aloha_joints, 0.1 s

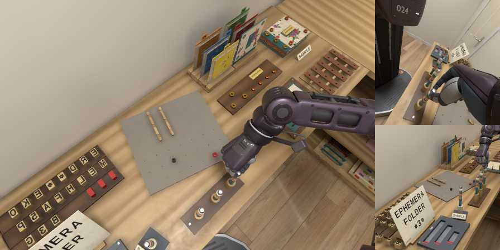R joints 96 57 -98 116 127 -68 -47, 357 -115 157, -20 -4 -98, -19 98 0, 3, tips 14 26 105, 13 47 105, 6 37 55, -9 36 49, -18 34 44. Torso joints 619. Camera 269 70 737, 39 -18 -90, -37 -93 3
[1.684, 0.994, -1.715, 2.017, 2.211, -1.178, -0.822, 0.04, 0.014, 0.026, 0.105, 0.013, 0.047, 0.105, 0.006, 0.037, 0.055, -0.009, 0.036, 0.049, -0.018, 0.034, 0.044, 0.619]

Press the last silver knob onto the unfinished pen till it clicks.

[1.677, 0.995, -1.718, 2.018, 2.206, -1.174, -0.826, 0.00, 0.015, 0.039, 0.100, 0.015, 0.035, 0.101, 0.006, 0.038, 0.053, -0.009, 0.036, 0.048, -0.018, 0.035, 0.043, 0.619]
